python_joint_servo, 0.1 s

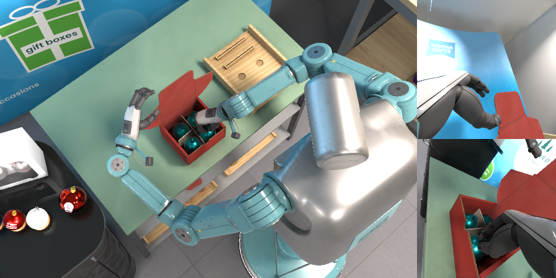R joints 71 2 -95 85 35 -56 52, 451 129 76, 0 0 -100, 73 69 0, 2, tips 15 37 124, 24 53 125, 6 55 124. L joints 27 28 11 83 119 -67 -48, 545 266 298, 27 -89 -37, -57 17 -81, 56, tips 15 -12 124, 21 -82 125, 4 -83 125. Torso joints 292. Base. Camera -113 542 1736, 30 -22 -93, -60 -80 0
right.servo_j([1.243, 0.041, -1.659, 1.477, 0.616, -0.983, 0.916])
right.gripper.move(0.002)
right.move_thumb(0.015, 0.037, 0.124)
right.move_index(0.024, 0.053, 0.125)
right.move_middle(0.006, 0.055, 0.124)
left.servo_j([0.473, 0.495, 0.184, 1.440, 2.069, -1.169, -0.839])
left.gripper.move(0.056)
left.move_thumb(0.015, -0.012, 0.124)
left.move_index(0.021, -0.082, 0.125)
left.move_middle(0.004, -0.083, 0.125)
torso.move(0.292)
base.move(0.000, 0.000, 0.000)

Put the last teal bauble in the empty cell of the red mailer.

right.servo_j([1.246, 0.039, -1.668, 1.470, 0.613, -0.973, 0.922])
right.gripper.move(0.000)
right.move_thumb(0.016, 0.044, 0.122)
right.move_index(0.022, 0.049, 0.124)
right.move_middle(0.006, 0.051, 0.123)
left.move_index(0.021, -0.083, 0.125)
